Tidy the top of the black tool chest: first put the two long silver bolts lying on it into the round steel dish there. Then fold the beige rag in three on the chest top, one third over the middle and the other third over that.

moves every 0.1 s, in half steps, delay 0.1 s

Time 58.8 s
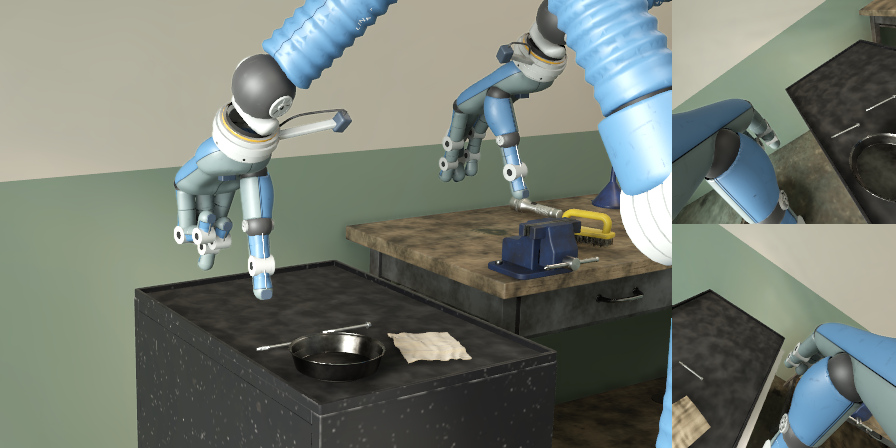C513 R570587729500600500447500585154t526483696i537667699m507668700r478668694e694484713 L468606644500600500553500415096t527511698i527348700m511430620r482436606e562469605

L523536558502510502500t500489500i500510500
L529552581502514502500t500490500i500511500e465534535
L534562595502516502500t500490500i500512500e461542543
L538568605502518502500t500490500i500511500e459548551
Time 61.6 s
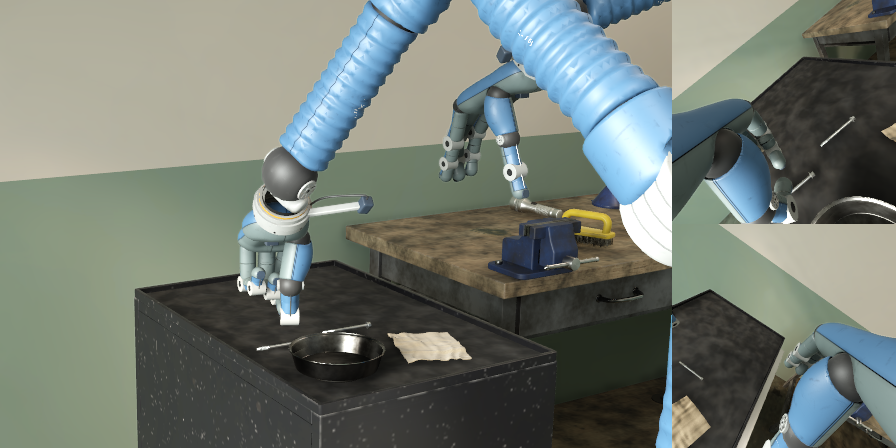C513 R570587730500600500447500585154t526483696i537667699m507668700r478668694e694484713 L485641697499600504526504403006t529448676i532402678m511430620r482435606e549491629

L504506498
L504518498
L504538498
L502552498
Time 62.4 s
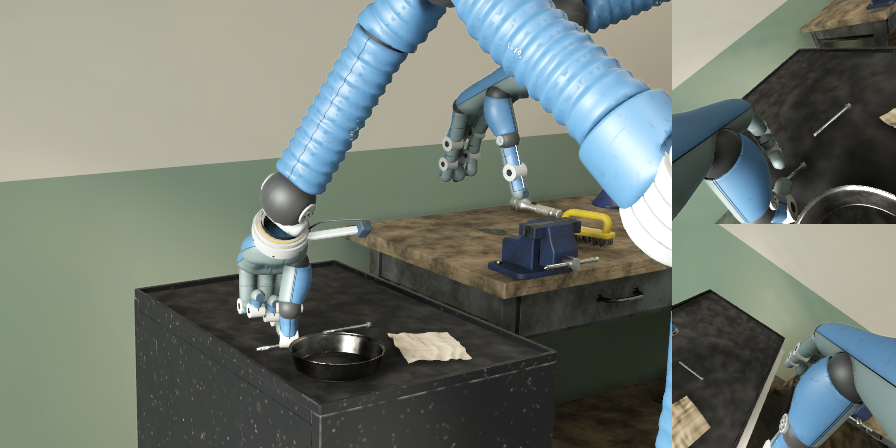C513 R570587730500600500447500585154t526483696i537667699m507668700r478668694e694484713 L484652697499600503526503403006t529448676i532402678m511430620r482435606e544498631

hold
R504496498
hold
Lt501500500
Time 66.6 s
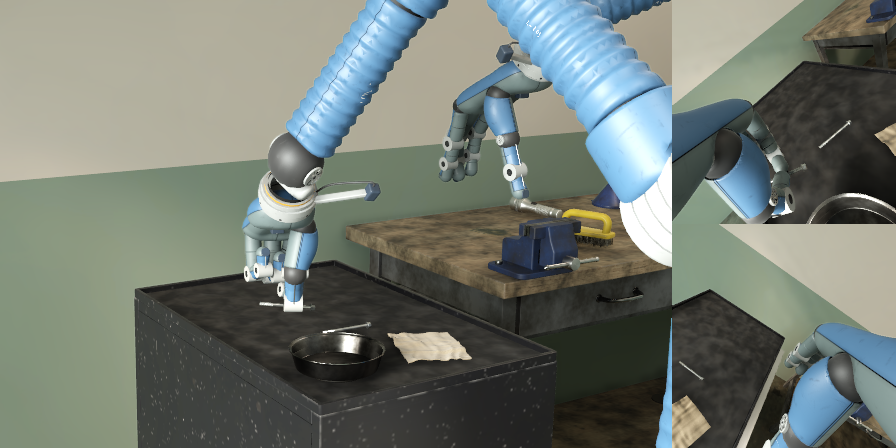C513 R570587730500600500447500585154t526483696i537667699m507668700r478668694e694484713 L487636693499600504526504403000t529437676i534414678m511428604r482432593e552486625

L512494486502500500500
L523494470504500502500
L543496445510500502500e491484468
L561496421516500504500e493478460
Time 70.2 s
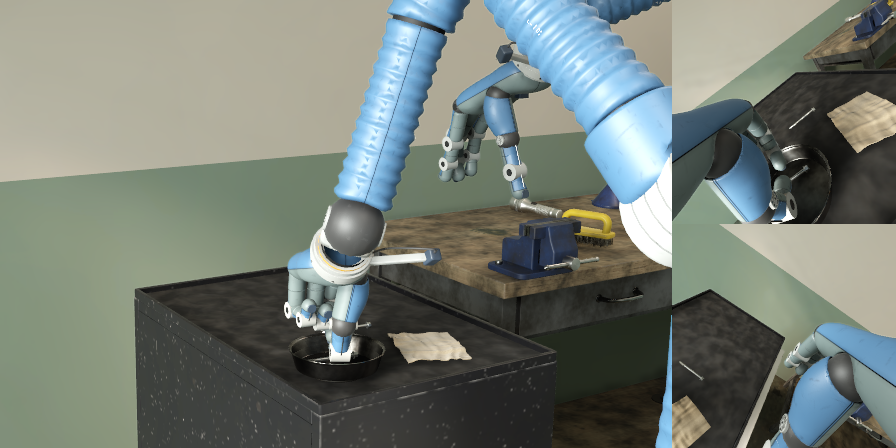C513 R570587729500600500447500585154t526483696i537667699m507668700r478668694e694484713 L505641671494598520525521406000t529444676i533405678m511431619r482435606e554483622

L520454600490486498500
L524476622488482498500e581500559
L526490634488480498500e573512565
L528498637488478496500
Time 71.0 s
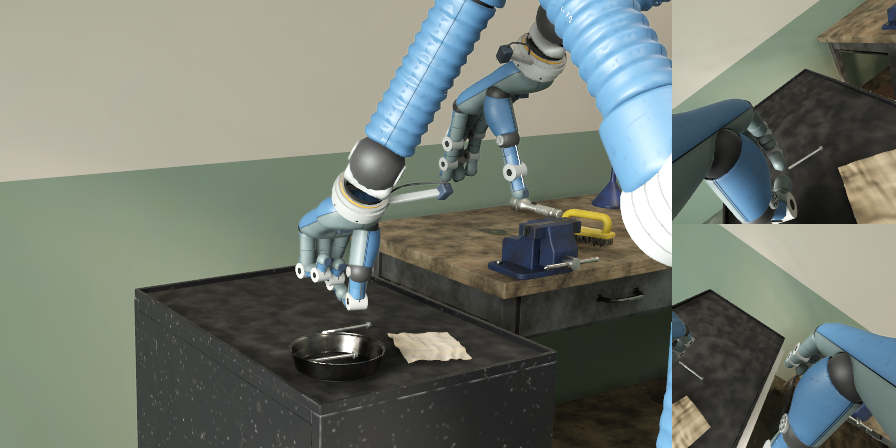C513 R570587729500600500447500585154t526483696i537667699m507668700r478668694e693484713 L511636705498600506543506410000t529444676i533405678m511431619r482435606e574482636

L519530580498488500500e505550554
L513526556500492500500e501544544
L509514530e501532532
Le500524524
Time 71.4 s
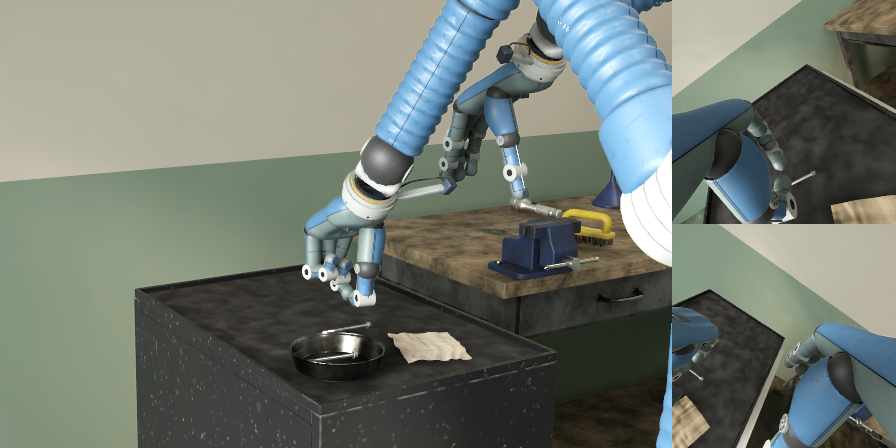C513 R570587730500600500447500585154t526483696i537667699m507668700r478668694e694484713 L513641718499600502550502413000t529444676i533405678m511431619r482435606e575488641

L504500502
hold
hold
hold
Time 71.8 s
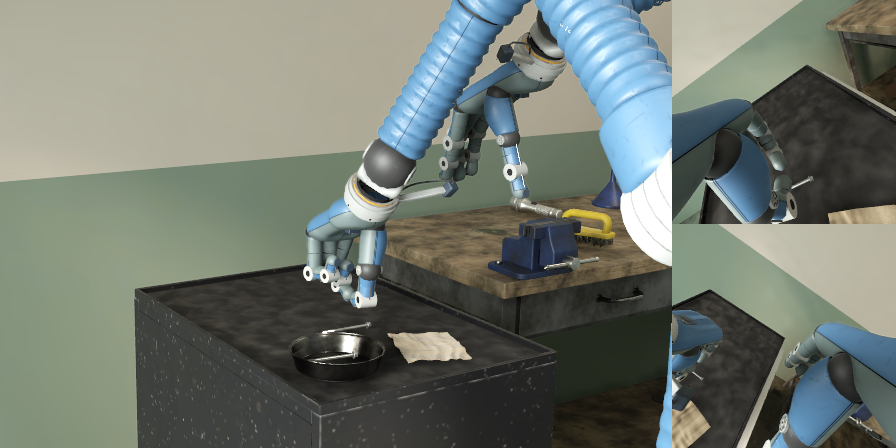C513 R570587729500600500447500585154t526483696i537667699m507668700r478668694e694484713 L513641719498600503550503413000t529444676i533405678m511431619r482435606e576488643

hold
L504506500t500503500i499497500
L504518500
L504538500t500503500
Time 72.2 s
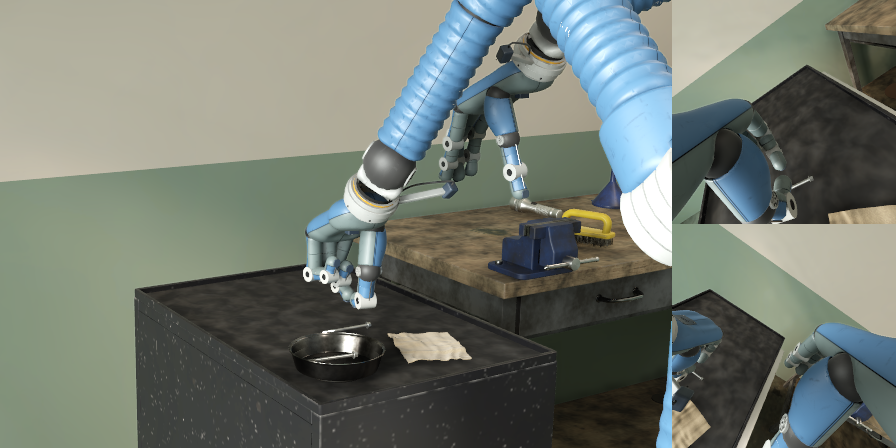C513 R570587729500600500447500585154t526483696i537667699m507668700r478668694e693484713 L513642719498600503550504413002t529446676i532404678m511430619r482435606e576489644

L502550502e493552544
L502552500e493554544
L500546500e493550538
L502534500e495542530
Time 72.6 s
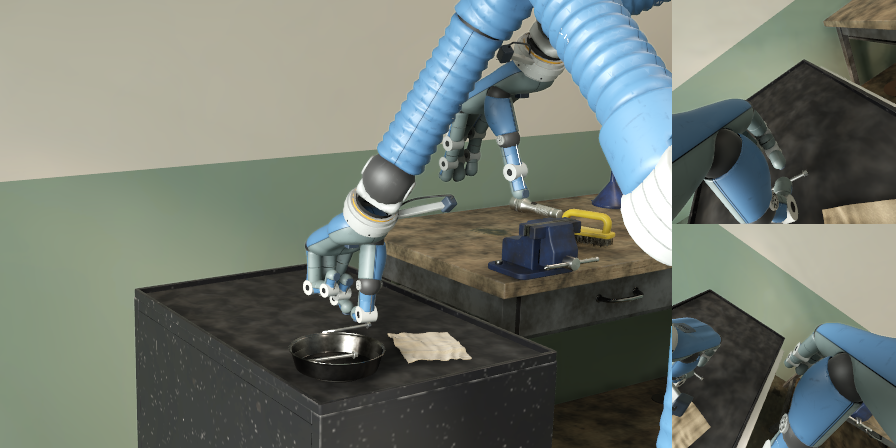C513 R570587730500600500447500585154t526483696i537667699m507668700r478668694e693484713 L513650719499600503550503413005t529447676i532403678m511430619r482435606e577495650

L502524498e496534524
L504512498e494524516
Le492516510
Li500499501
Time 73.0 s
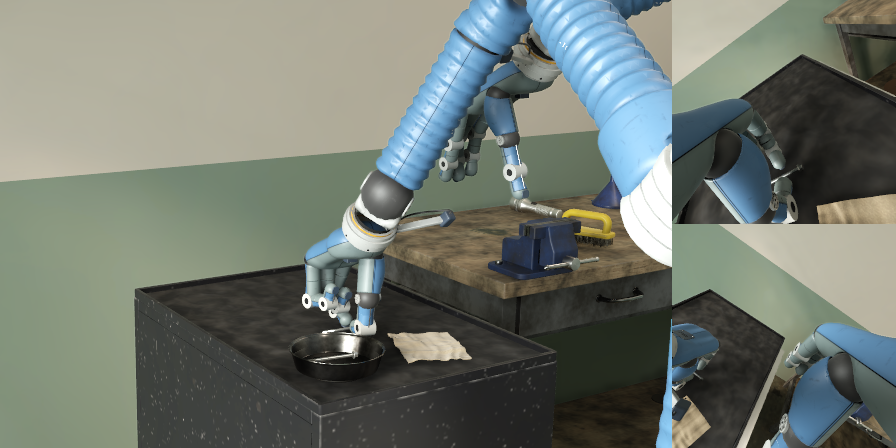C513 R570587729500600500447500585154t526483696i537667699m507668700r478668694e694484713 L513653719498600503550504413005t529447676i532403678m511430619r482435606e577498652

hold
hold
Lt500495500i500504501
hold
Li500504500
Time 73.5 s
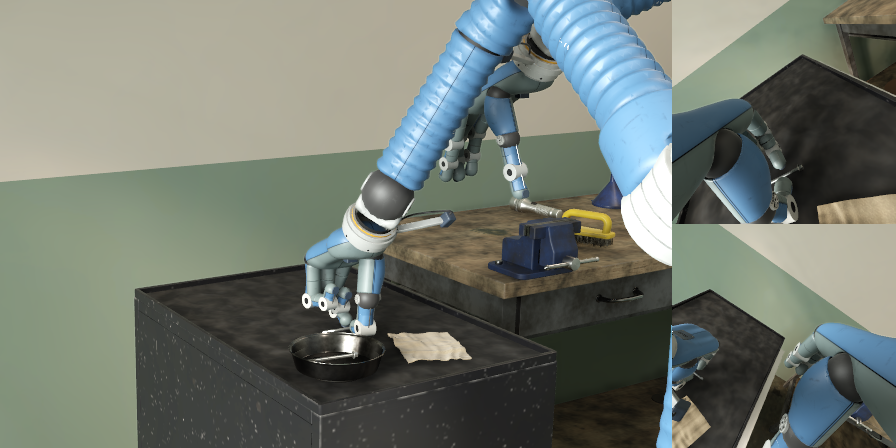C513 R570587729500600500447500585154t526483696i537667699m507668700r478668694e693484713 L512653720498600504550504413002t529445676i532404678m511430619r482435606e578498652

Lt500497500i500505500
hold
Lt500497500i500504500
Lt500497500i500504501
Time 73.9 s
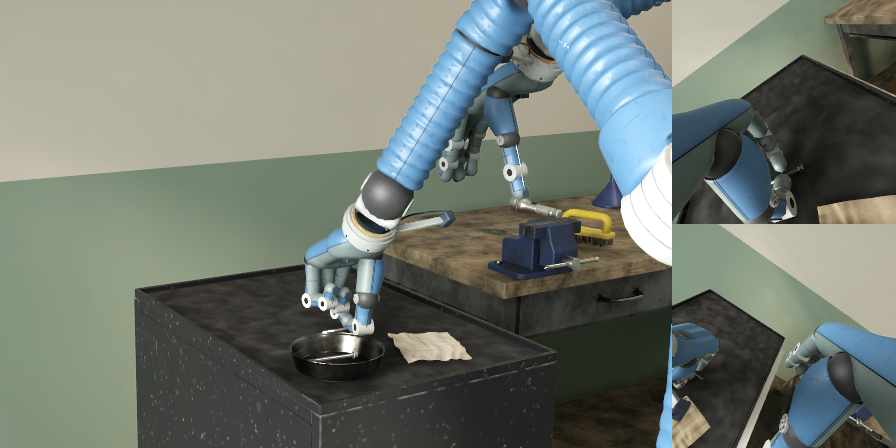C513 R570587729500600500447500585154t526483696i537667699m507668700r478668694e693484713 L512653720498600504550504413000t529441676i533410678m511430619r482435606e578498652

Lt500497500i500504501
Lt500496500i500504501
Lt500496500
Lt500496500i500502500
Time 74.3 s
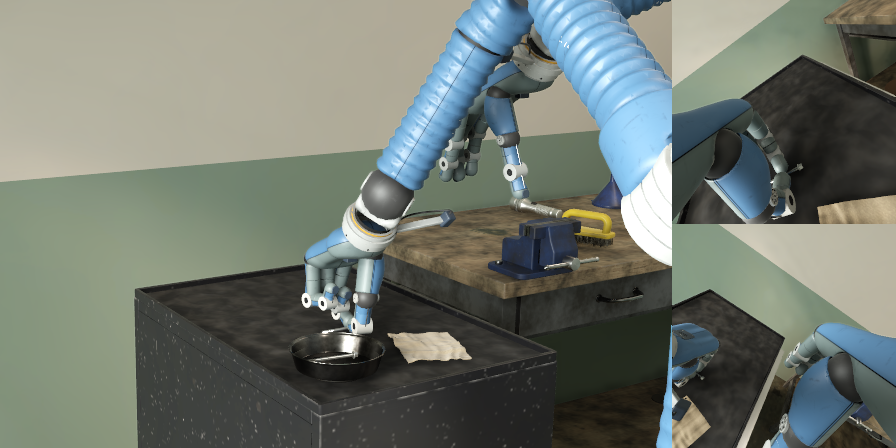C513 R570587729500600500447500585154t526483696i537667699m507668700r478668694e693484713 L512653720498600504550504413000t529438676i533414679m511431619r482435606e578498652

Lt500500499m500500499r500500499
Lt501499498i501503498m500500495r500500495
Lm500501495
Lt500497499i500503499m500500495r500500495
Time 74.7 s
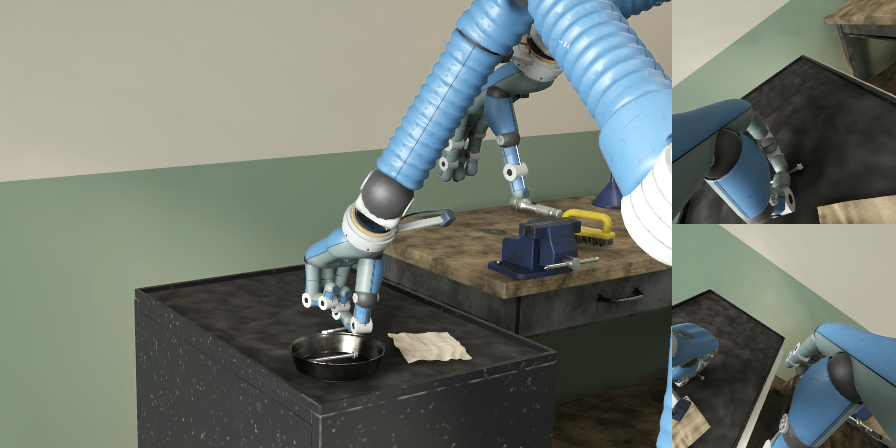C513 R570587729500600500447500585154t526483696i537667699m507668700r478668694e693484713 L512653720498600504550504413000t529437676i534414678m511430617r482435604e578498652

Lm500500495r500500495
Lm500500495
Lm500500495r500499496
Lm500500495r500499496
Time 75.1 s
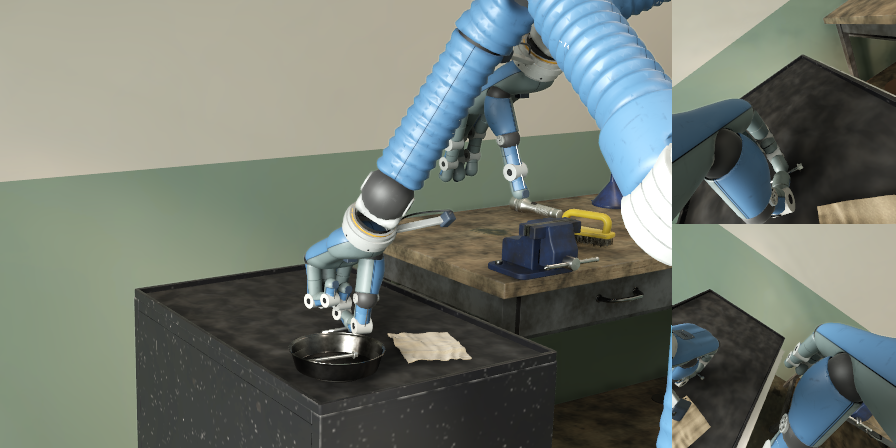C513 R570587729500600500447500585154t526483696i537667699m507668700r478668694e693484713 L512653720498600503550504413000t529437675i534415678m511431610r482435597e578498652

hold
L504496498m500498497r500498497
L504488498
L504474498
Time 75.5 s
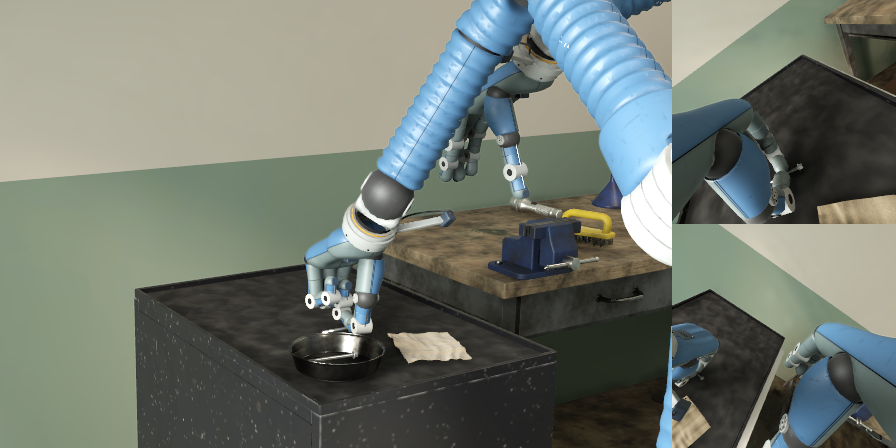C513 R570587729500600500447500585154t526483696i537667699m507668700r478668694e693484713 L512653720498600503550504413000t529437675i534415678m511430605r482433593e578498652

L504458498
L504436494e475458458
L502416488e465442437
L502412482e459438427
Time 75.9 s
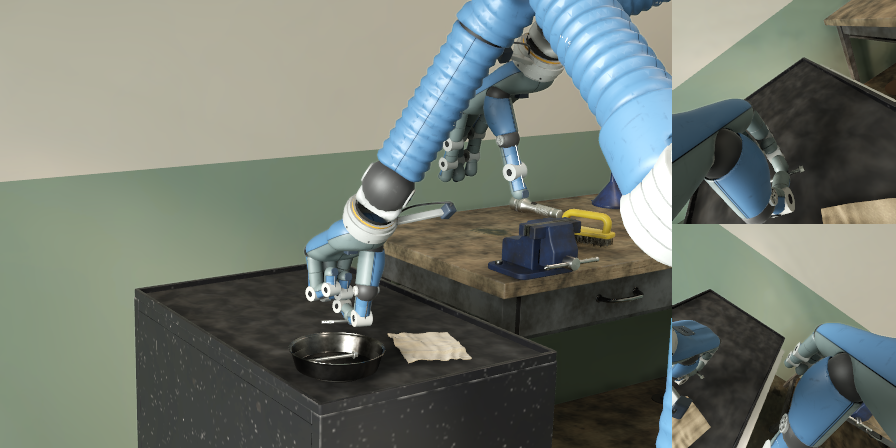C513 R570587730500600500447500585154t526483696i537667699m507668700r478668694e694484713 L513647719498600503550504413000t529437676i533415678m511429604r482432592e578492647

L502422478
L502446478
L502468486
hold
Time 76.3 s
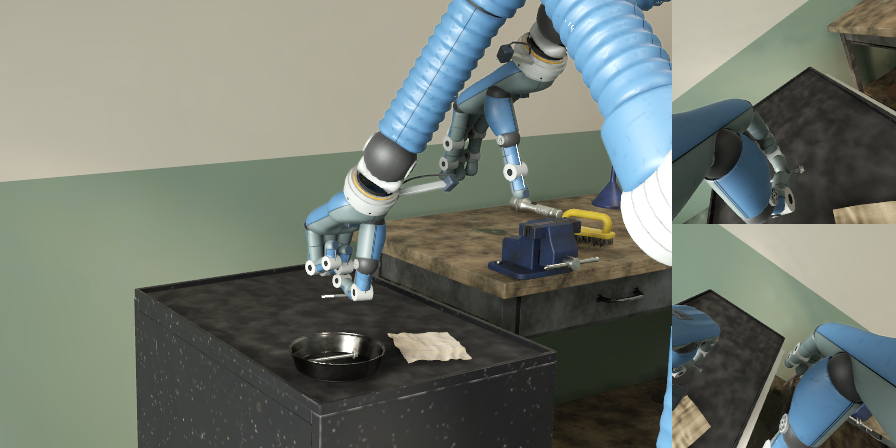C513 R570587729500600500447500585154t526483696i537667699m507668700r478668694e694484713 L512636716497600504550504413000t529437676i533415678m511429604r482432592e576484638

hold
hold
hold
L502496484
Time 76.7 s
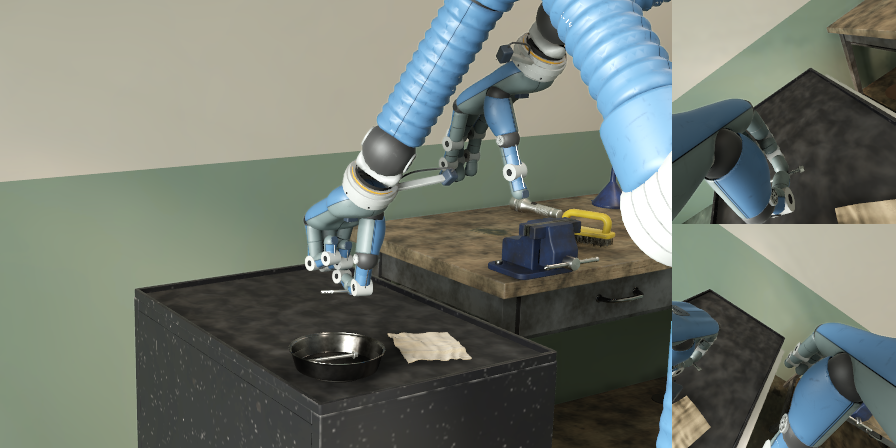C513 R570587730500600500447500585154t526483696i537667699m507668700r478668694e694484713 L512635716498600503550504413000t529437676i533415678m511429604r482432592e575483637

L499496468
L495498440
L491498416502500502500e500496494
L490498390504500502500e498492490
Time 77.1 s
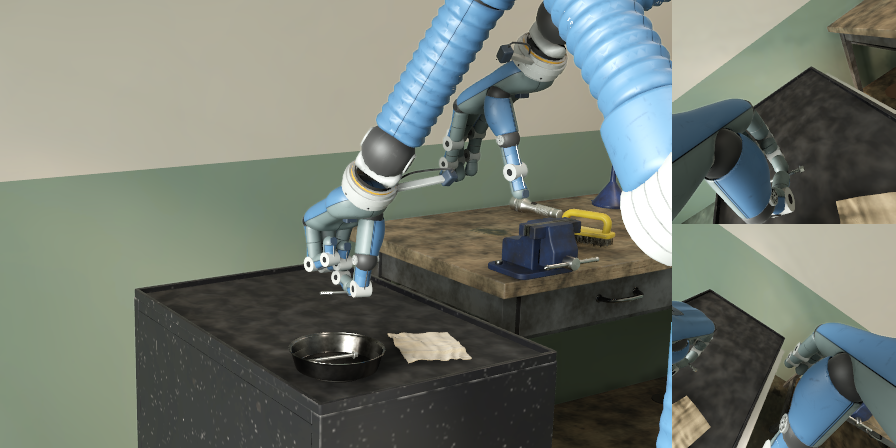C513 R570587729500600500447500585154t526483696i537667699m507668700r478668694e694484713 L511635711498600503550504413000t529437676i533415678m511429604r482432592e576482636

L486498374e492490484
L484498364e478488476
L484500360502498500500e467488469
L484502358e457488465
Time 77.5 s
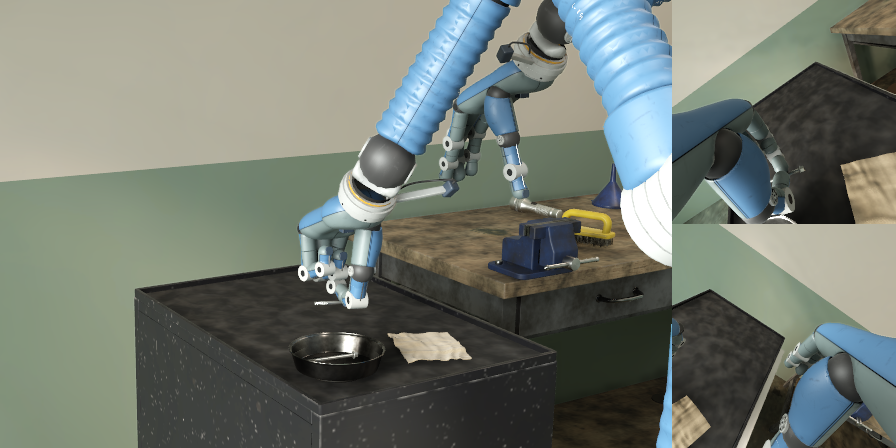C513 R570587729500600500447500585154t526483696i537667699m507668700r478668694e694484713 L509635692496600507550508413000t529437676i533415678m511429604r482432592e577479634

L486504362502500500500e451492465
L488520384500500500500e446508483
L492540412e442528505
L497558448e447548529
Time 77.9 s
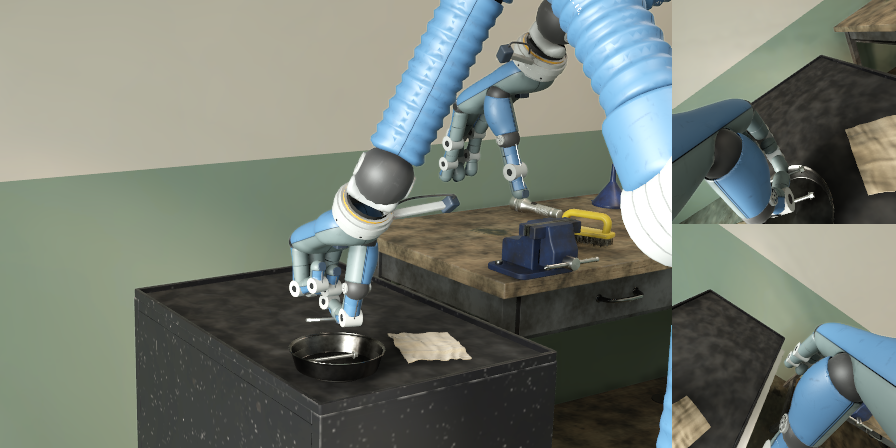C513 R570587729500600500447500585154t526483696i537667699m507668700r478668694e694484713 L506636672495599509550510414000t529437676i533415678m511429604r482432592e571479630

L500566474e455556541
L502556492e467552541
L502542496e475542534
L504522498e484528522
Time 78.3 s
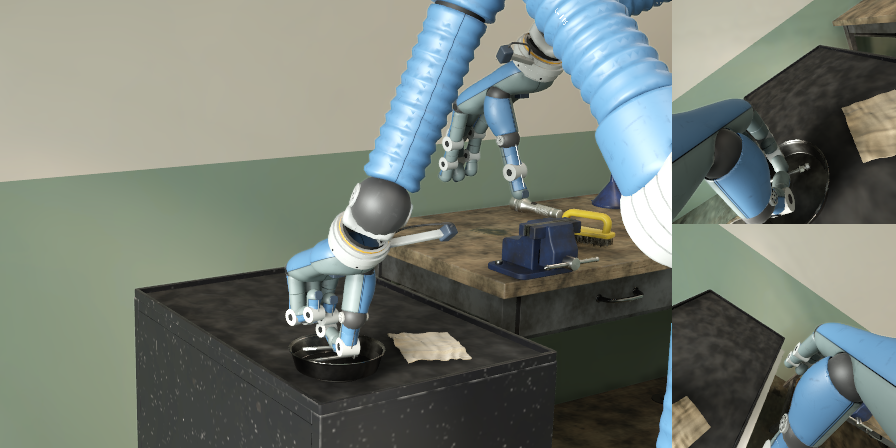C513 R570587730500600500447500585154t526483696i537667699m507668700r478668694e694484713 L506646667496600508550509414000t529437676i533415678m511429604r482432592e565486635

Le490518514
L504502498
hold
hold
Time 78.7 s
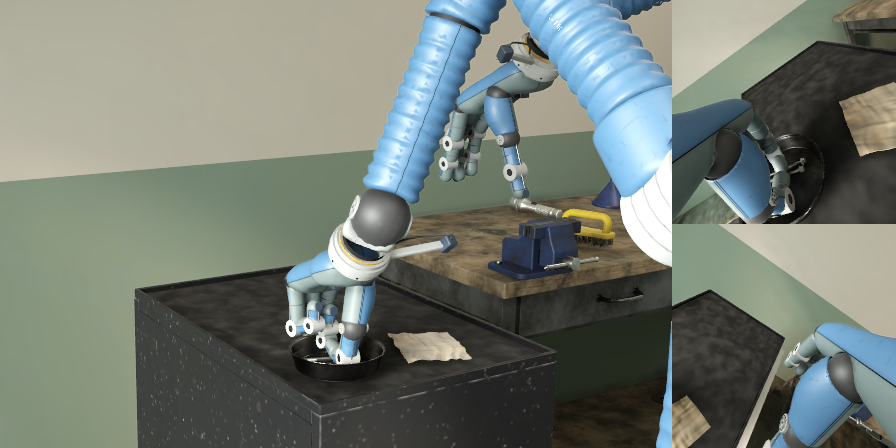C513 R570587729500600500447500585154t526483696i537667699m507668700r478668694e694484713 L506648667496600508550509414000t529437676i533415678m511429604r482432592e564487636

hold
hold
Lt501499500i500501500
Lt500501500i500500501
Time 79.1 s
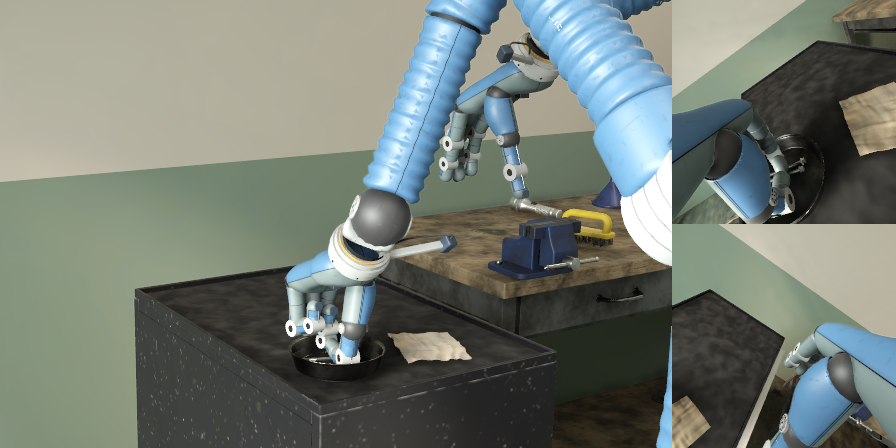C513 R570587729500600500447500585154t526483696i537667699m507668700r478668694e694484713 L506648667496600508550509414000t529437676i534415678m511429604r482432592e564487636

Lt500502500i500498500
Lt500503500i500496500
Lt500504500i499495500
Lt500505500i499492500m500500503r500501503
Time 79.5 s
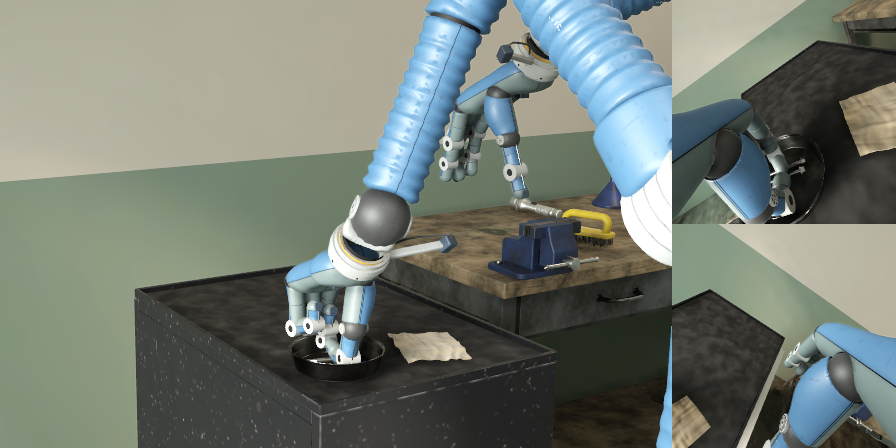C513 R570587729500600500447500585154t526483696i537667699m507668700r478668694e694484713 L506648667496600508550509414000t529439676i534413678m511429604r482432592e564487636

Li498492500m500501509r500502508
Li499493501m500504508r500501509
Li499496501m500502507r500501508
Lm499501505r500501506
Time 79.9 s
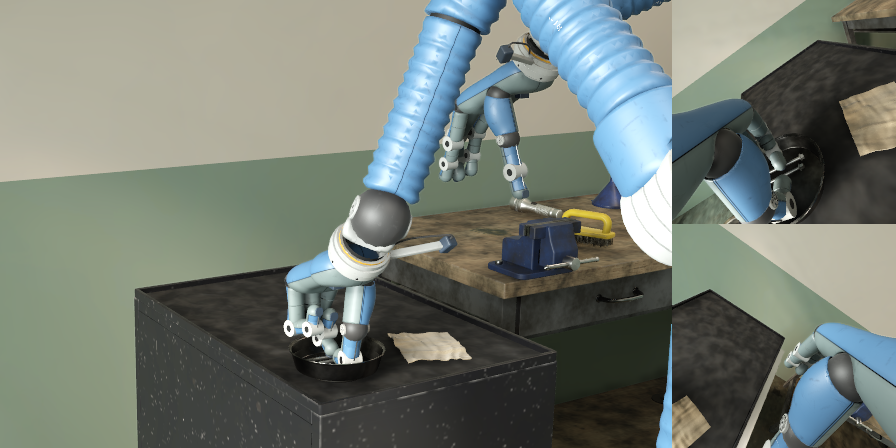C513 R570587729500600500447500585154t526483696i537667699m507668700r478668694e694484713 L506649667496600508550509414000t529443676i532405678m511431612r482434599e564487636

L502488498r500501504
L502474498m500499503r500501503
L504450500i500501500m500499503e517468470
L508422504i500503500m500499503e529446450
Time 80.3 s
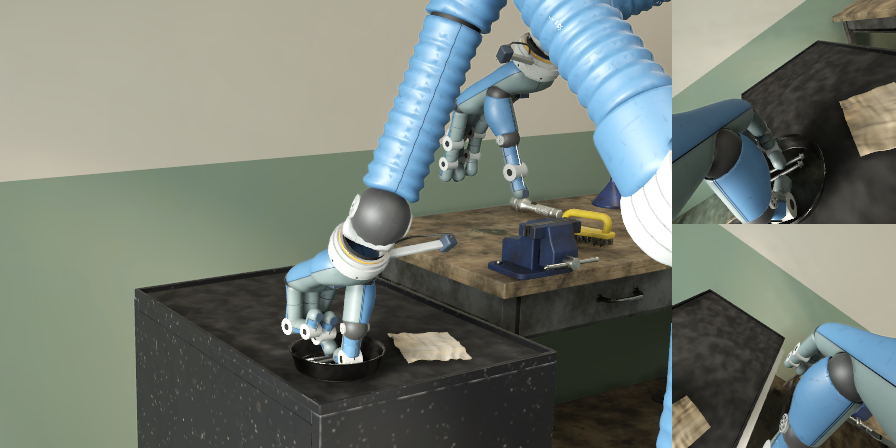C513 R570587730500600500447500585154t526483696i537667699m507668700r478668694e694484713 L505647667496600508550509414001t529444676i532402679m511431617r482435606e566485635

L524416524500504500500m500499502e543440451
L547428553498508500500e555454471
L571456583496514500500e560476501
L586480606496516500500e562496523
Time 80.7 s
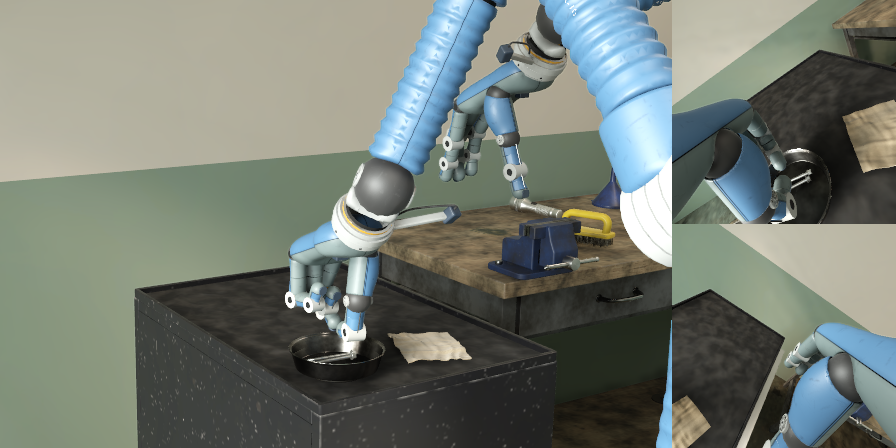C513 R570587729500600500447500585154t526483696i537667699m507668700r478668694e694484713 L509636671496600507548508413000t529444676i532405679m511430619r482436607e575477629

L592494614496518500500e557508535
L596498616498518498500e549512535
L596500614498518498500e543516537
L596502614500518498500e535520537
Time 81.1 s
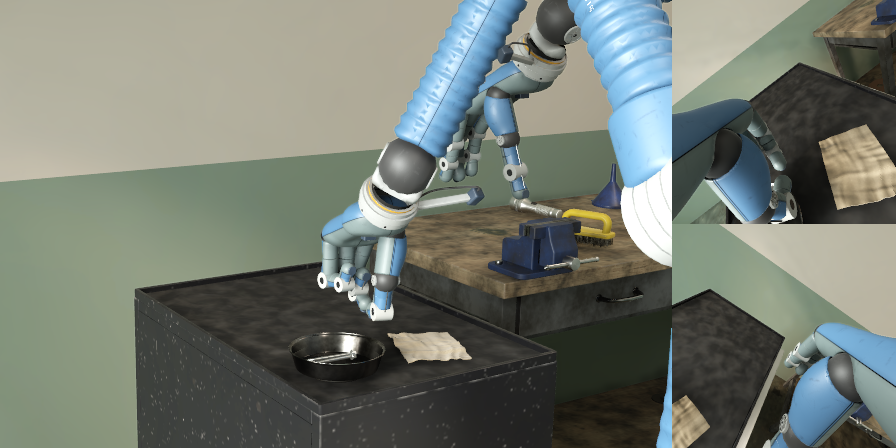C513 R570587730500600500447500585154t526483696i537667699m507668700r478668694e693484713 L522635689497600504540505409000t529444676i532405679m511430619r482436607e585477634

L592512610500516498500e529528543
L586524602500516498500e521538548
L573532585500514498500e515542550
L555530563e499538540
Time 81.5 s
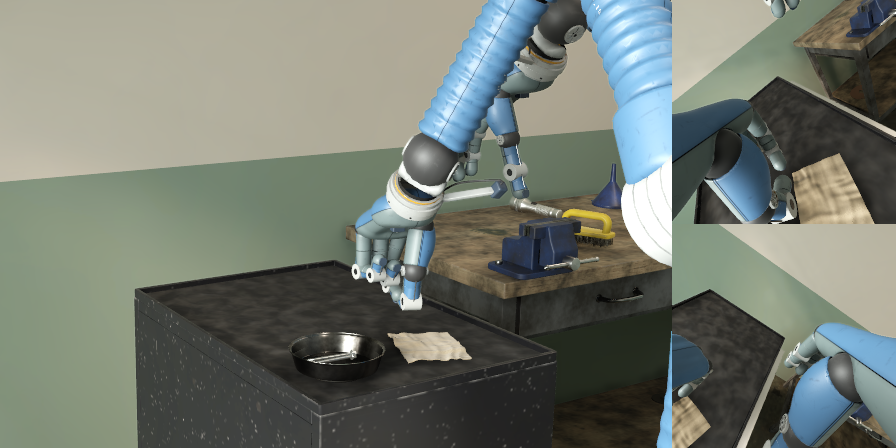C513 R570587729500600500447500585154t526483696i537667699m507668700r478668694e693484713 L534637703498600503533503406000t529444676i532405679m511430619r482436607e590479638

L535522539e486528526
L520510518504504500500
hold
hold
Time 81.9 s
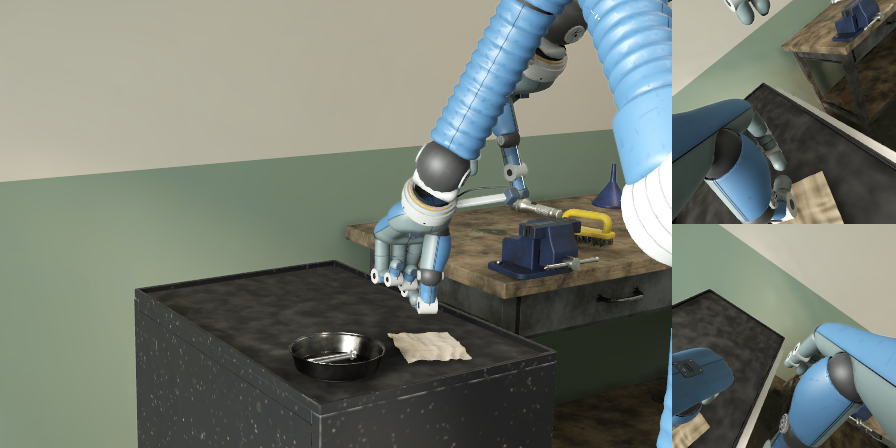C513 R570587730500600500447500585154t526483696i537667699m507668700r478668694e693484713 L541641712499600502529503404000t529444676i532405679m511430619r482436607e592483642

hold
L502498500
hold
hold
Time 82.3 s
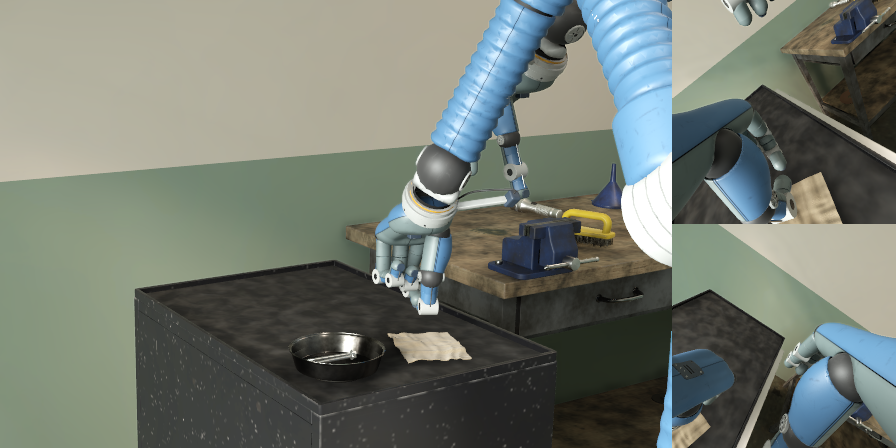C513 R570587730500600500447500585154t526483696i537667699m507668700r478668694e693484713 L542641712499600503528504404000t529444676i532405679m511430619r482436607e591483643

hold
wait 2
L502508498t500505500i499496499
L502522498
L502540498500498500500i500497500
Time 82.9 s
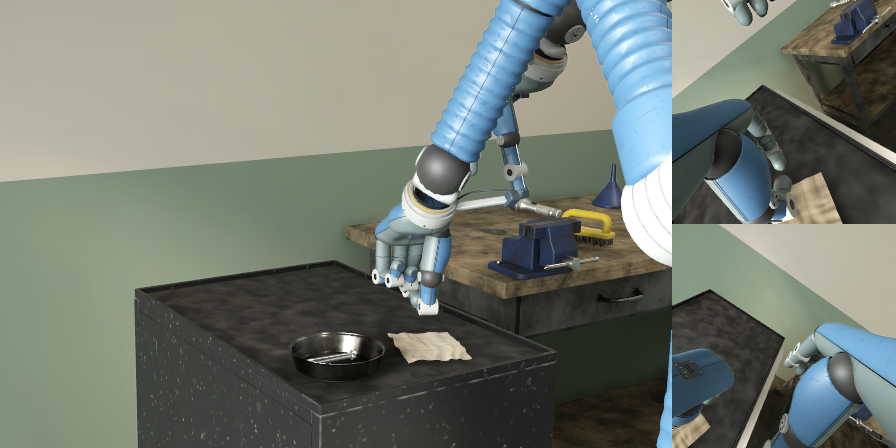C513 R570587729500600500447500585154t526483696i537667699m507668700r478668694e693484713 L542642712499600504528504404004t529446676i532403678m511430620r482436607e591484644

L502552498
L502550498e493550544
L502542498
L504530498
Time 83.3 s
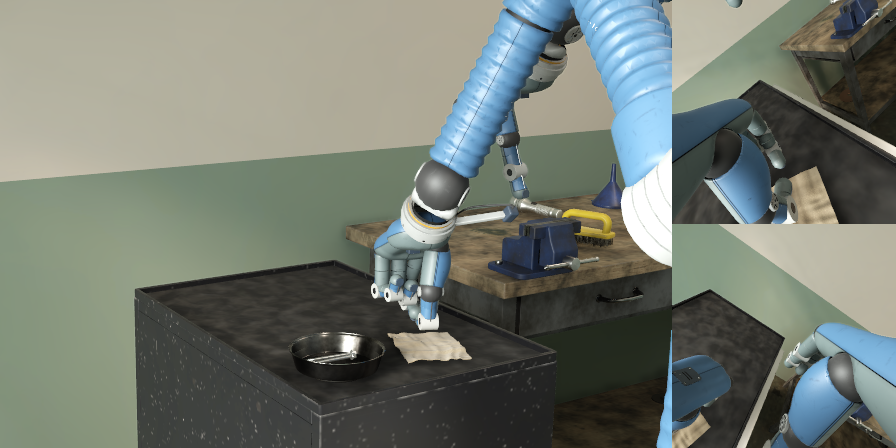C513 R570587730500600500447500585154t526483696i537667699m507668700r478668694e693484713 L541650712499600503529503404007t529449676i532401679m511430620r482436607e592491650

L504522496
hold
L502506498
hold
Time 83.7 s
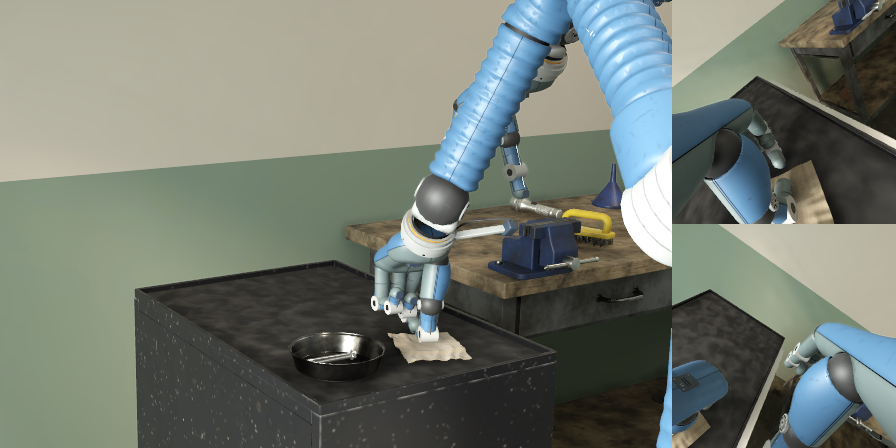C513 R570587729500600500447500585154t526483696i537667699m507668700r478668694e693484713 L541653712499600504529504404007t529449676i532402678m511430620r482436607e592493652

hold
hold
Lt500493501i500504501
hold
Li500505500e482506504
